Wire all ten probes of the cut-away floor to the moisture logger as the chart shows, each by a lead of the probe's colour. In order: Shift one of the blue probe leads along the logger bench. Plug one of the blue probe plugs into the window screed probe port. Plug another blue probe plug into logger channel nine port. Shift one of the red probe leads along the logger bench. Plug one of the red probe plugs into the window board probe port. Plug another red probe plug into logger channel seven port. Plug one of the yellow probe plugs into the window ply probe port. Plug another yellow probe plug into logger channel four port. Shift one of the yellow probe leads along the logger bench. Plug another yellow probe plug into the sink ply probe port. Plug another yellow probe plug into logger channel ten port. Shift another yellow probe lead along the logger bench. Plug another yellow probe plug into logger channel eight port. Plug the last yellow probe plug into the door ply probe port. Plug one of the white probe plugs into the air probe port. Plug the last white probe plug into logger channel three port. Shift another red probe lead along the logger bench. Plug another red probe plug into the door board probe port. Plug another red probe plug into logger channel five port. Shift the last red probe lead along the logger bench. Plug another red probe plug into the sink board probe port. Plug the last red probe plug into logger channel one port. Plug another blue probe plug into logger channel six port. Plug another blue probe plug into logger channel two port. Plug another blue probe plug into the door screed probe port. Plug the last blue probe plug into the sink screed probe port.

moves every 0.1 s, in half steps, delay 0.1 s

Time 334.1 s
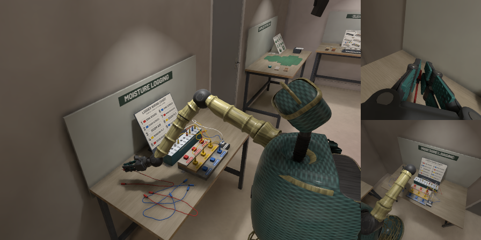C531 R398758540411540521523501597012e525645558

R527398507497530487500
R541404508495530486500
R556414514496530485500e532384436
R571430519493530480500e536388435
R583442524489530479500e543396441
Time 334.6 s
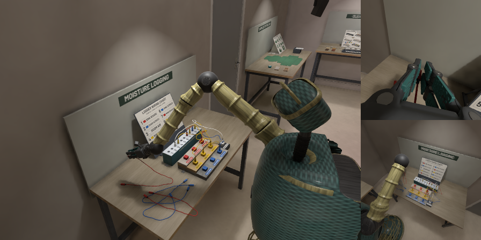C531 R412734544425552541548501588012e532614543

R591456530487530476500
R597470534484530473500
R599480534480530472500
R600488537476530472500
R600494539474530471500
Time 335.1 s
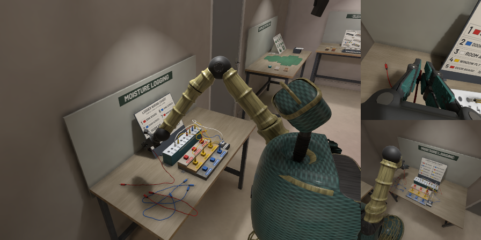C531 R438726553451574547570501571012e546593534

R602500539470530470500
R601506541466530471500
R601512543464528471500
R599518541460526472500
R596524538457526473500
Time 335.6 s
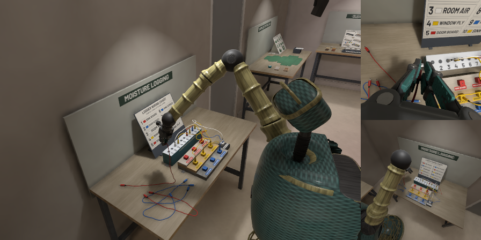C531 R466728563483594528587501550012e567595557

R592532537457526475500
R590540534454524477500
R585550533451524480500
R574558532453524482500
R560566525454520485500
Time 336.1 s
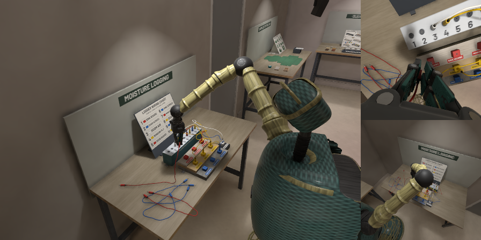C531 R489739572503599487596501528012e588617585

R543564517460518488500
R528554511469514491500
R516540504479510495500
R506520499488506497500
hold
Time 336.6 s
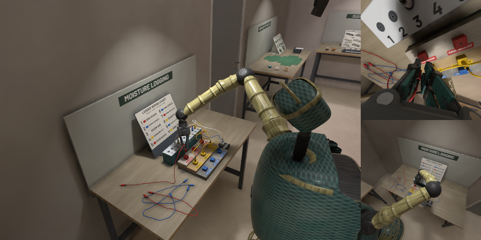C531 R496752575506592461599500516012e594634596

R500498498
hold
R499500498
hold
hold
